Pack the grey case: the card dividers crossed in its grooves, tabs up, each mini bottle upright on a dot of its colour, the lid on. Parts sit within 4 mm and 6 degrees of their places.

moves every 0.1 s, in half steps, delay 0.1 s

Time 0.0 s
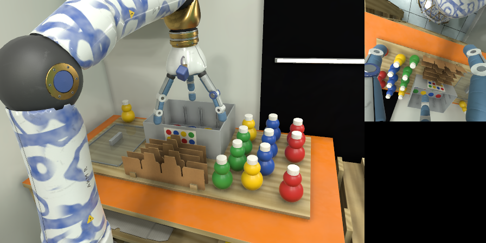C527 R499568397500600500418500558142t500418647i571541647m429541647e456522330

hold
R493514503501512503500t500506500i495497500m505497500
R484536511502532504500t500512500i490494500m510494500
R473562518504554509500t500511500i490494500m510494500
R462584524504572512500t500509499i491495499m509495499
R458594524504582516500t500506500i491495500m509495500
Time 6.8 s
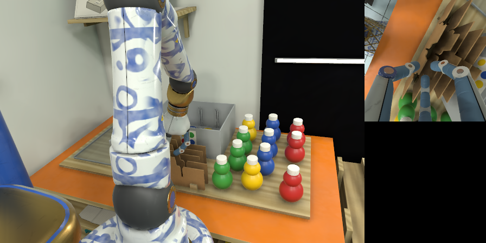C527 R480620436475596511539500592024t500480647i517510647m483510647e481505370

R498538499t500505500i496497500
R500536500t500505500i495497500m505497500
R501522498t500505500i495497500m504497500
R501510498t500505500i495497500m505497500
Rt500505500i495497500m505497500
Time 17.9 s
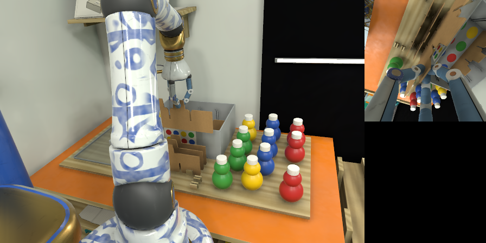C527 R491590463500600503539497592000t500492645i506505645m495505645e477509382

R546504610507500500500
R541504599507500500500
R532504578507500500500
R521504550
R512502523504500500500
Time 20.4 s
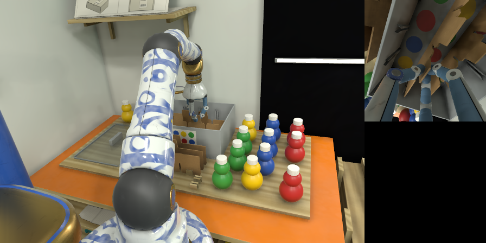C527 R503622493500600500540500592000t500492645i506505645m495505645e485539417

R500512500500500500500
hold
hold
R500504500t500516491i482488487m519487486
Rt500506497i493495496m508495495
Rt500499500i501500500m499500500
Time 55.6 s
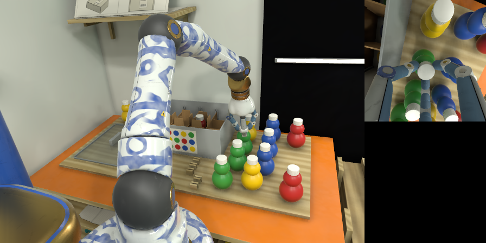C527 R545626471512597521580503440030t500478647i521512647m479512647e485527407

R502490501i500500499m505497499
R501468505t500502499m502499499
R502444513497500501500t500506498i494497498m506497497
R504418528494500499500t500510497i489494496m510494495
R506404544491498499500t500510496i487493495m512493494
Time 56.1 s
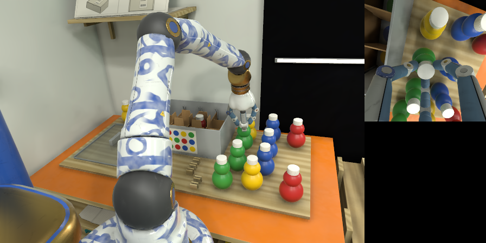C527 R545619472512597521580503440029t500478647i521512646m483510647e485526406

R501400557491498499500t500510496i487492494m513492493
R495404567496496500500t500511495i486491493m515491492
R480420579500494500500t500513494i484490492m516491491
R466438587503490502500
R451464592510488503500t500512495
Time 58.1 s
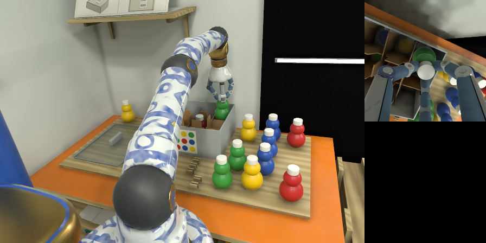C527 R531612510507598519587503451026t500479646i520512646m483510646e493555424

R499556502
R502538501
R500518500
hold
hold
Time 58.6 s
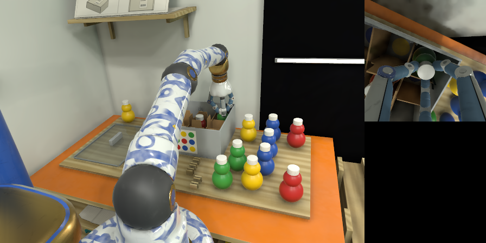C527 R531625510507598517587502451026t500479646i520512646m483510646e492559426

hold
R500500500t500504499i494496498m506497498
R500502500t500501500i499500500m501500500
Rt500499500i501501500m499500500
Rt500499500i501501500m499501500
R500500500t500498500i501501500m498501500
R500496500t500497500i502501500m497501500
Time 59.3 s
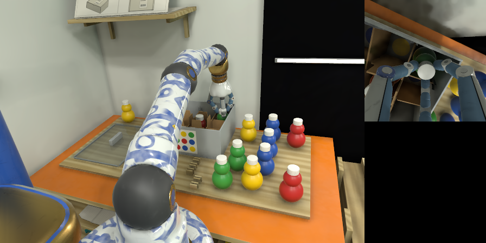C527 R531625510507598517587502451030t500477647i522513647m482511647e492559426

R500484500t500493500i506503500m492504500
R501472498i505502500m493504500
R507456497i502501500
R519446492501504498500m498501500
R549448481504514500500
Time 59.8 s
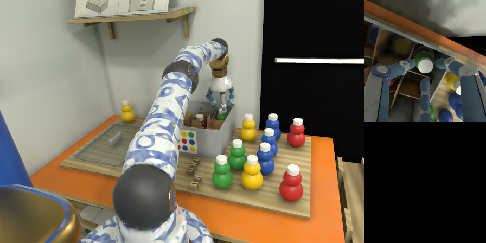C527 R531620510507598517587502451044t500470647i526515647m475515647e493558425

R578460468505524503500
R599476457506530506500
R607492455506532506500
R610500454506534506500
R610504454506534506500
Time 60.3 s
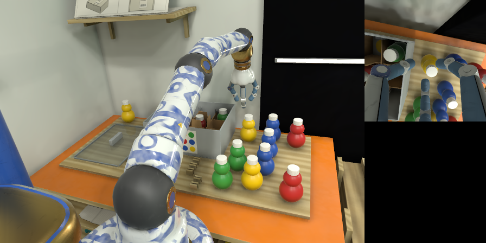C527 R551611502508598520575507434044t500470647i526515647m474515647e502553420

R604510455506532506500
R595518459506528506500
R566530472504520505500
R538540483e514520499
R513528494500504500500e500510504
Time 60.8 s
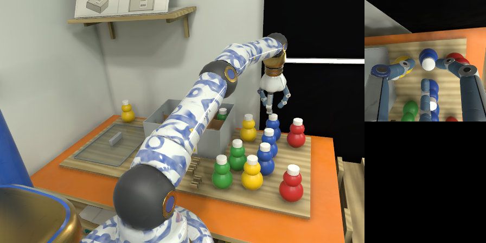C527 R576616490508597523554515417044t500470647i526515647m474515647e516558415

Re496504502
hold
hold
hold
hold
R500522500t500506500i496497500m505497500
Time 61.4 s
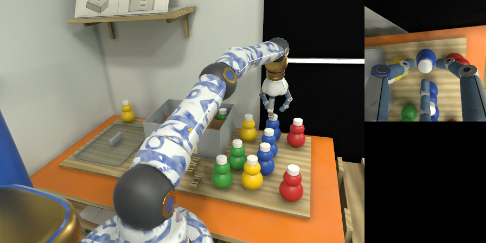C527 R577619490509597522553515417044t500470647i526515647m474515647e516559416

R500540500
R499538502t500506500i496497500m505497500
R499524502t500506500i496498500m505497500
R500510500t500506500i496498500m505497500
Rt500506500i496498500m505497500
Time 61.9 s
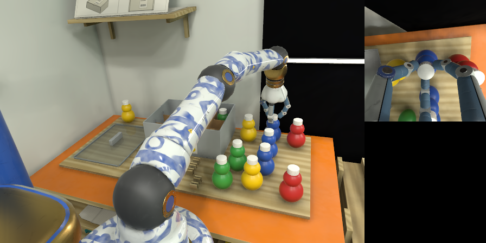C527 R577626490509597522553515417030t500478647i521512647m480511647e516561417

Rt500501499i500500499m505497499
R500502500i500500499m506496499
R500500500t500506498i495498498m504497498
R500490500t500512496i488494496m509495496
R500468500t500516494i482490492m514492492
R496440500500498500500t500516493i481487490m517490490
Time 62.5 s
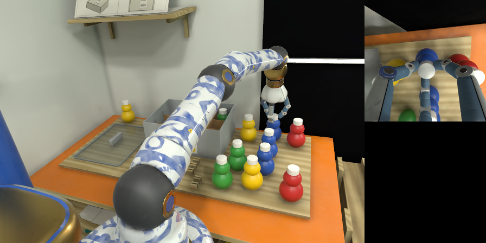C527 R577626490508597522553514417028t500479647i522513647m483510647e516560417

R487412499501496498500t500511496i486490494m512493494
R475394499501492498500
R456392499501488498500
R439400501498484499500t500512495i485489493m512493494
R416420503495476501500t500513494i484488492m514492493
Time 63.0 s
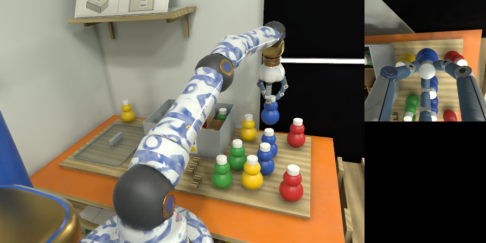C527 R573606490509597523557514419026t500481647i521513647m483510647e513552414

R401442506493470503500t500514494i483488491m515491492
R390468508492468505500t500515493i481487490m516491491
R383486509491466506500t500513494i484488491m514492492
R384500510492466509500t500511495i486489493m512493494
R392504509492466509500t500513494i485489492m514492493
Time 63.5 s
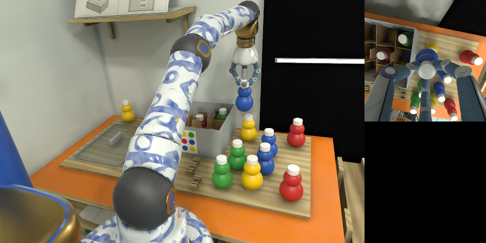C527 R549590492502598520574513434025t500481647i521512647m484510647e500540414

R411504507495472509500t500514494i482487491m515491492
R436502506496480507500t500515493i481487490m516491491
R468502502t500511496i487490494m511494495
hold
R498500499
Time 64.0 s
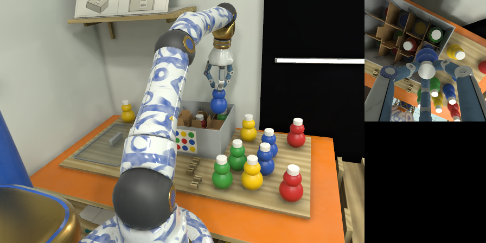C527 R526591494491599514587515453026t500481647i521512647m484510647e492537414

Rt500511495i486489493
hold
R500502500
R497522501503496499500e481496500
R492544498505494496500e470486496
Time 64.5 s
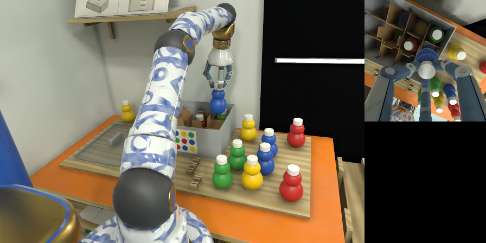C527 R525591494491599514587515453026t500481647i521512647m484511647e492537414

R490560497504494493500e469484493
R493568496504494493500t501512494i484488492m513492493e477488495
R498578496505494496500t501514494i483488491m515492492e481496500
R498582496505494496500t501515493i481487490m516491491
R498580496503494495500t501515493
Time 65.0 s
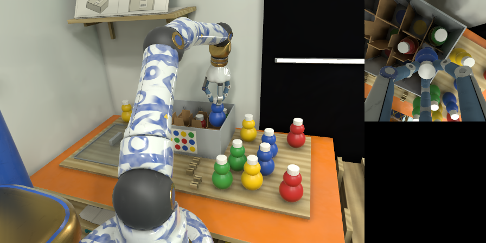C527 R524607494494598518590513459026t500481647i521512647m484510647e485535414

R497574498502496497500t501514493i482487490
R498556499501498498500t501514493
R498534499
R501516498t501512495i484489492m513492494
Rt501510496i486490493m510494495
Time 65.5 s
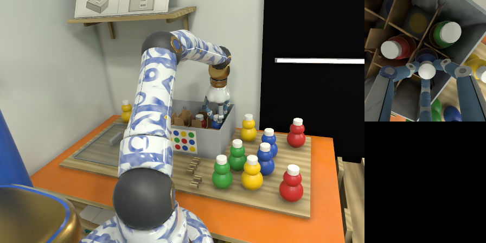C527 R524623493495598519592512462025t500481647i521512647m484511646e484537416

R500500500t501510496
Rt501511496i485489493
Rt501511495i485489492
hold
Rt500506498i492494497m505497498
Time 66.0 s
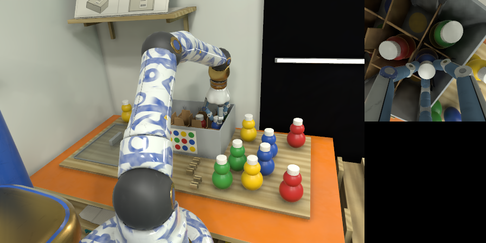C527 R524624493496598519592512462026t500481647i521512647m484510647e484538416

R501500498t500500501i500500501m501500500
R501502498t500499500i501500500m499500500
Rt500499500i501501500m499501500
Rt500498499i501501499m498501499
R500498500t500497499i502501499m498502499
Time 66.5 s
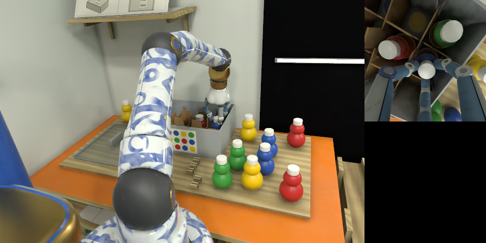C527 R524625493496598519592512462030t500478648i523513648m482511647e484537416

R500490500t500491499i506504499m492504500
R500480500i505503500
R500466496500498500500t500495500i502501500
R501448487i499499500
R499444460497492498500
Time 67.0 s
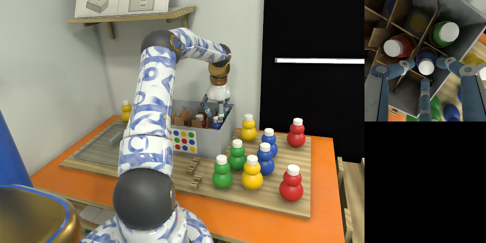C527 R524619492495598519592512462045t500470647i527516647m474515647e484536415

R495458422494486494500
R494476394491480495500
R495488380490478494500
R495496376489478496500
R495500376487478494500
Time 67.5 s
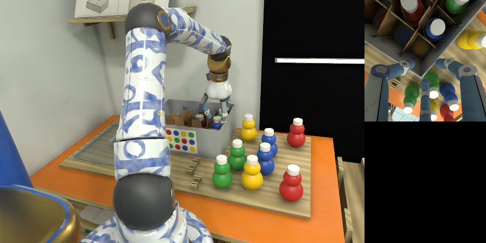C527 R522611469497599513597506475044t500470647i526515647m474515647e480521401

R495500376487476494500
R495500376489476496500
R493506379488478497500
R495518385488478497500
R495532411489482498500
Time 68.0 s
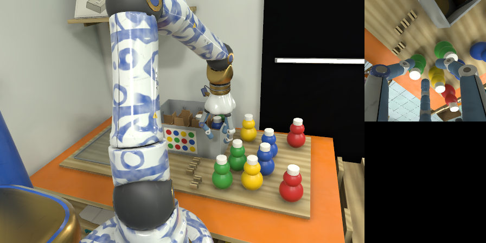C527 R521612437499600504600501495044t500470647i526515647m474515647e478508381

R497544447492490498500
R500540477
R500522493
hold
hold
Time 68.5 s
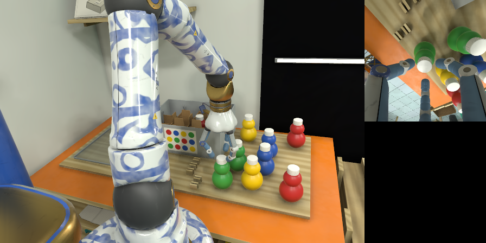C527 R520620427500600500600500501044t500470647i526515647m474515647e479507377

hold
R500518500t500505500i496498500m505497500
R500536500
R500534500t500505500i495498500m505497500
R500520500t500505500i495498500m505497500e497506517
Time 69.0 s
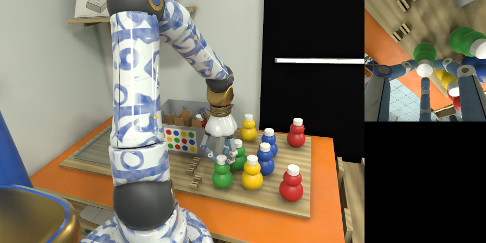C527 R520625427500600500600500501036t500474647i523513647m478513647e479508380

Rt500505500i496497500m505497500e495502509
Rt500505500i496497500m505497500
Rt500501499i499499499m502499499
Rt500506497i493496496m508495496
R500496500t500511495i487492493m513492492
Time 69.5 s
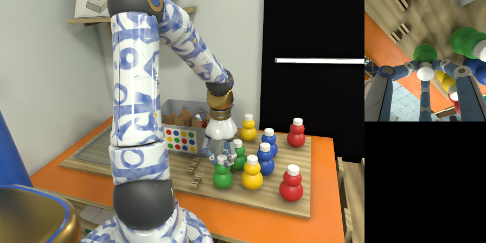C527 R520626427500600500600500501028t500478647i520512647m481511648e479509382

R499488502t500514494i483490492m517490491
R497462505i484491492
R492436509500498500500
R483408520500496500500m515491492
R474392536500494500500
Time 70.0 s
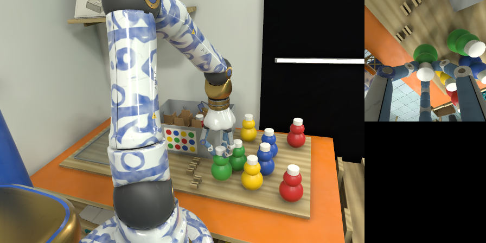C527 R519617429500600500600500502026t500479646i519511646m483510646e478507377

R462390552498494499500
R449402565497490501500
R435424580499488502500
R426448591501486503500
R421472600502484501500
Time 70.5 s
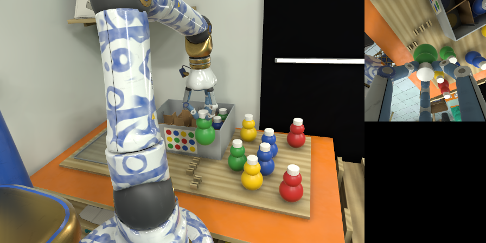C527 R507592445500600500599500510026t500479646i519511646m483510646e475505373

R417490602502482501500
R417500602503482502500
R417504602503484502500
R417506602503484502500
R416506604502482504500
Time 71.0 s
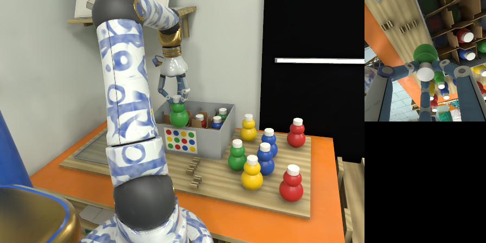C527 R488590469500600501597500524026t500479646i519511646m483510646e468513390

R420506601503482502500
R423506596503484502500
R435506580503488502500
R455504559503490502500
R476502532503494502500
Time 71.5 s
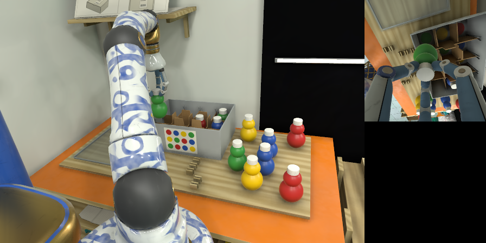C527 R468591494499600501593500537026t500479646i519511646m483510646e464532411

hold
hold
hold
hold
R499522502
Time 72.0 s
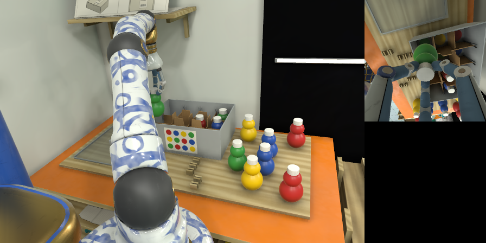C527 R465592498498600503592501540026t500479646i519511646m483510646e464536415

R496546502498500499500
R496564502497500498500
R497572501e483514509
R499580502498500499500
R499582502498500499500
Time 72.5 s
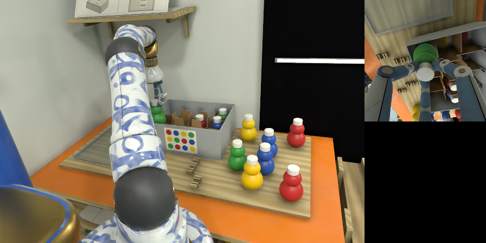C527 R465606498499600501592501540026t500479646i519511646m483510646e462539416

R499582502498500499500
R500576500498500499500
R498558499
R500536500
R500516500
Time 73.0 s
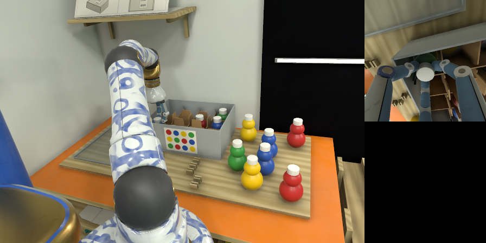C527 R465624499500600499592501540026t500479646i519511646m483510646e460544419

hold
R500500500
hold
Rt500510496i488493495m512493495
R500500500t500503499i496498499m504498499
R501502498t500499500i501500500m499500500
Rt500499500i501500500m499500500
Rt500498500i501501500m499501500
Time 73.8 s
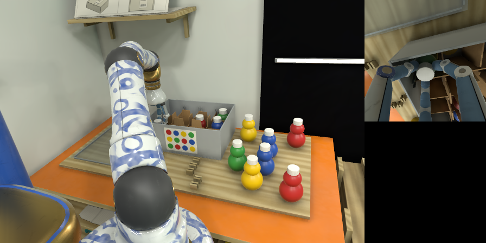C527 R465626499500600500592500540029t500477647i520511646m482511647e460545419

R500500500t500498500i502501500m498501500
R500494500t500494500i505503500m494504500
R500484500t500494500i506503500m494504500
R501472498i504502500m495503500
R508454498500502500500
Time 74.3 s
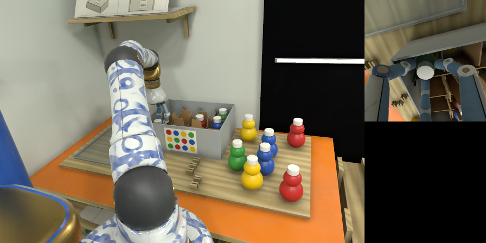C527 R465625499500600499592500540039t500472647i524514647m477514647e460544419

R521442496501504498500
R556446492502512497500
R593460486504520498500
R615478483505526496500
R624492481508528495500
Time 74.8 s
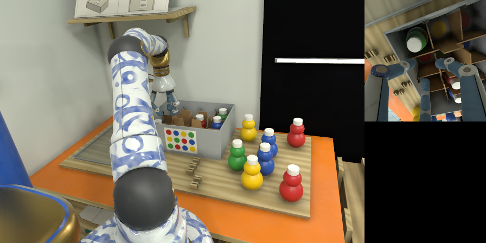C527 R479612496501600502595498530044t500470647i526515647m474515647e464538416

R624498481508528495500
R626498480508528495500
R625498482508528495500
R624500481508528495500
R624500481507528497500
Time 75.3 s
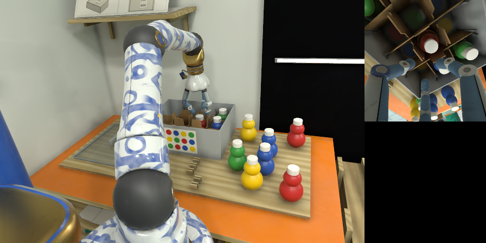C527 R508612492506600507600494507044t500470647i526515647m474515647e475532413

R624498481508528498500e543506502
R625498482509528496500
R624500481509528496500
R624500481511528497500
R625498482511528497500
